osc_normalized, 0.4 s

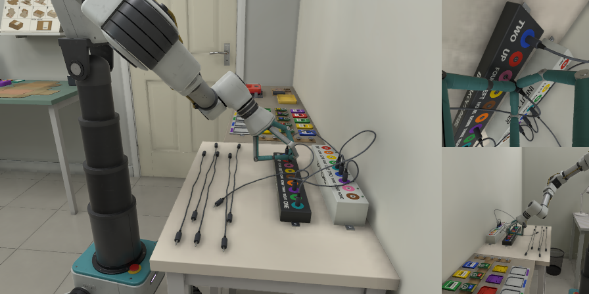R 612 42 38, 66 11 -74, 73 11 67, 5, tips 0 -7 162, 10 4 167, -10 4 167. Base. Camera 611 -817 426, -24 90 -38, 97 25 0

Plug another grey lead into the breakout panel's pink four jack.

[-0.009, -0.001, -0.016, 0.000, 0.000, 0.000, 1.00, 0.000, 0.000, 0.000, 0.000, 0.000, 0.000, 0.000, 0.000, 0.000, 0.000, 0.000, 0.000]
